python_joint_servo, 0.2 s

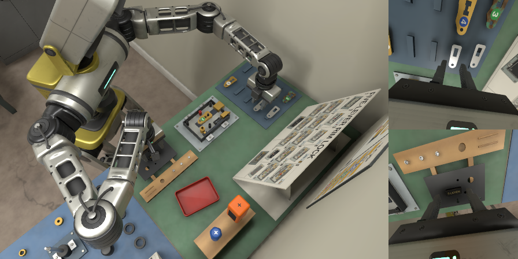R joints 99 37 -104 142 -92 79 -46, 249 -106 51, 0 0 -100, -49 -87 0, 61. L joints 86 30 -88 66 87 -89 96, 560 200 41, -1 0 -100, 87 -50 -1, 32. Torso joints 382. Base. Camera 551 -396 896, -20 43 -88, 95 31 -6
right.servo_j([1.732, 0.644, -1.815, 2.471, -1.610, 1.379, -0.811])
right.gripper.move(0.061)
left.servo_j([1.493, 0.522, -1.536, 1.151, 1.515, -1.545, 1.680])
left.gripper.move(0.032)
torso.move(0.382)
base.move(0.000, 0.000, 0.000)

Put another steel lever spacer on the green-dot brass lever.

left.servo_j([1.487, 0.522, -1.537, 1.150, 1.512, -1.539, 1.681])
